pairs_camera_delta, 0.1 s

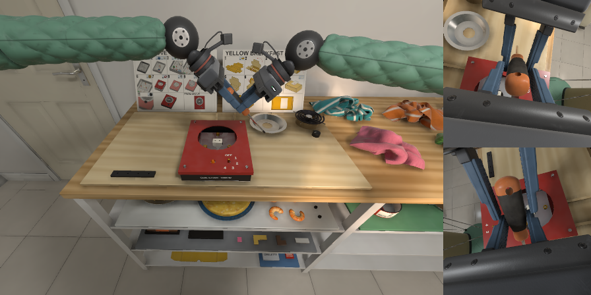R 57 -129 536, -71 52 48, 2 -66 75, 31. L 39 -143 525, 66 57 48, -2 66 -75, 44. Base. Camera 476, 0 -75 -66

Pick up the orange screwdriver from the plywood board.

R: position x=+0 y=+0 z=+0 grip=-31 | L: position x=+0 y=+0 z=+1 rotation rx=-0.2 ry=+0.0 rz=+0.0 grip=-44 | base forward=+0 left=+0 turn_left=+0.0
